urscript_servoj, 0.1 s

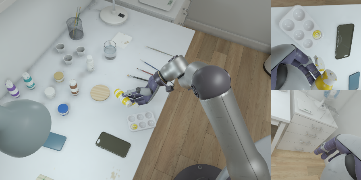R joints 35 7 88 10 44 -47, 399 -564 277, 0 0 -100, 100 0 0, 106, tips 16 -12 136, 28 115 137, 6 116 138, -18 116 134. L joints -11 48 109 -81 68 -39, 557 330 134, 36 93 -11, 15 6 99, 28, tips 16 -26 137, 24 -71 138, 5 -70 138, -13 -63 133. Camera 145 614 946, 44 -35 -83, -54 -84 7
servoj([0.6150, 0.1192, 1.5402, 0.1768, 0.7761, -0.8139]) # right
rq_move(0) # right
set_thumb([0.016, -0.012, 0.136]) # right
set_index([0.028, 0.115, 0.137]) # right
set_middle([0.006, 0.116, 0.138]) # right
set_ring([-0.018, 0.116, 0.134]) # right
servoj([-0.1995, 0.8362, 1.9095, -1.4196, 1.1905, -0.6880]) # left
rq_move(188) # left
set_thumb([0.016, -0.026, 0.137]) # left
set_index([0.024, -0.071, 0.138]) # left
set_middle([0.005, -0.070, 0.138]) # left
set_ring([-0.013, -0.063, 0.133]) # left

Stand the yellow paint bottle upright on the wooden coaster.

servoj([-0.2055, 0.8745, 1.8352, -1.3781, 1.2456, -0.8874]) # left
rq_move(225) # left
set_thumb([0.016, -0.038, 0.135]) # left
set_index([0.024, -0.062, 0.136]) # left
set_middle([0.005, -0.065, 0.136]) # left
